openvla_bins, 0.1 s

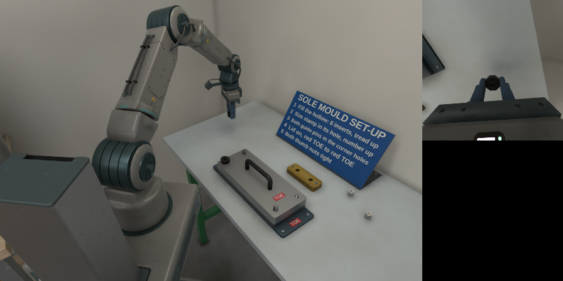R 86 -116 1177, 8 80 60, -24 -57 79, 30. Base. Camera 711, -9 -80 -59

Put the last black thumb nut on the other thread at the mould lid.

134 137 115 126 116 119 59 128 128 128
